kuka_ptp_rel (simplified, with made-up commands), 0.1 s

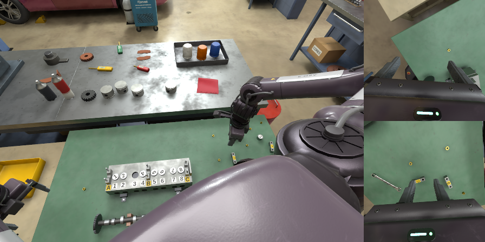R joints 69 95 -105 113 -56 -11 -118, 286 -440 142, 0 1 -100, 67 -74 -1, 42. L joints 12 -5 22 98 -28 -110 36, 479 304 182, 0 0 -100, 50 -87 0, 110. Torso joints 833. Base. Head -36 54. Camera 113 -45 790, 47 -34 -81, -59 -81 0

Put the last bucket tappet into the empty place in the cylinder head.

R: PTP_REL {A1 -1.06, A2 0.69, A3 -0.28, A4 -3.51, A5 1.71, A6 2.33, A7 -2.29}
